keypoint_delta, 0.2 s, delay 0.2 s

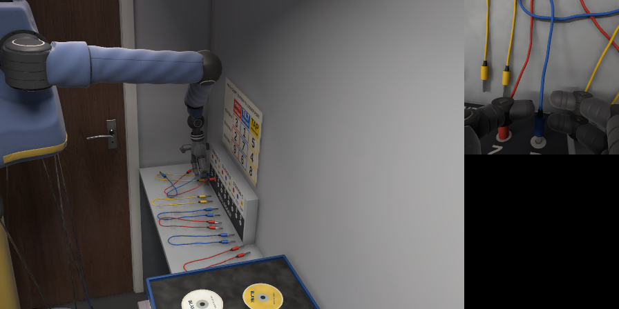R -83 1074 1891, 12 99 -12, -30 15 94, 16, tips 0 -20 159, 15 19 160, -15 19 160. Base. Camera 1144, 3 45 89, 100 -6 0

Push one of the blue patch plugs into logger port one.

R500500500495502513504498486t500506500i500491500m500492500
